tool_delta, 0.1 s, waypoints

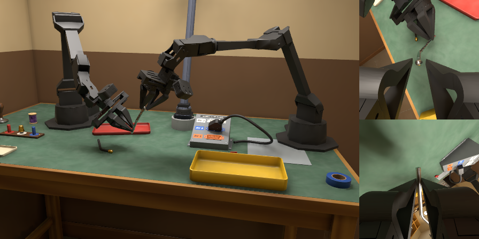R -153 306 974, 76 63 -15, 55 -50 67, 7. L -98 220 915, -49 86 10, 66 29 70, 22. Camera 384, 0 27 96, 100 -2 0

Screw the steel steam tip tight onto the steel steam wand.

R500500500499501500493 L501500500500501406500
